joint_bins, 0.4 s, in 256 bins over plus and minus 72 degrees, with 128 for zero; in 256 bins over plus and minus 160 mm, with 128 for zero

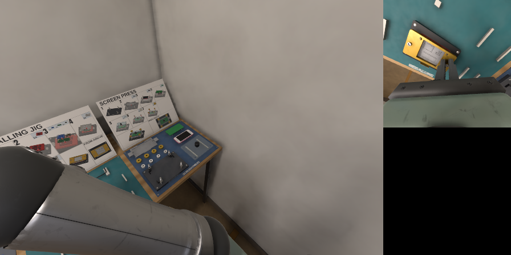R joints -57 33 -38 121 34 37 138, 427 180 49, 0 0 -100, 60 -80 0, 7. Torso joints 511. Base. Camera -7 92 707, 54 -51 -67, -69 -72 0

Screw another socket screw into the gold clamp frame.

133 126 134 129 123 125 109 51 128 128 128 128
